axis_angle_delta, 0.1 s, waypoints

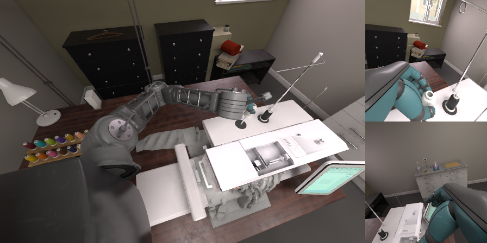R 511 -66 693, 16 71 -69, 98 -22 0, 96, tips 15 -12 123, 21 106 124, 4 106 125, -13 107 122. L 545 321 462, 68 -20 -71, -27 -96 1, 24, tips 15 -27 124, 24 -65 125, 6 -66 125, -10 -41 58. Base. Camera 179 69 846, 15 55 -82, 97 -26 0

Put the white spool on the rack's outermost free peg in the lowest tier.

right position: 0.0 0.0 0.0
left position: 0.0 0.0 1.0; rotation: 0.80 0.55 0.26 0.7; gripper: 1.0; thumb: 0.1 -1.5 -0.5; index: -0.1 0.8 -0.2; middle: 0.0 0.7 -0.3; ring: 0.0 -0.1 -0.2
